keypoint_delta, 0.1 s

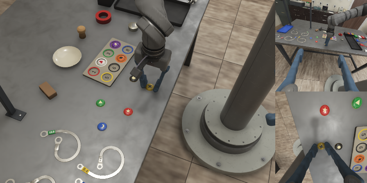R 52 761 567, 0 100 0, -93 0 37, 26. L 326 544 377, -82 46 35, 39 -1 92, 124. Camera 776, 1 82 58, 100 -1 0

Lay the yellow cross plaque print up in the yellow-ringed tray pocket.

R519502493500499500500499500
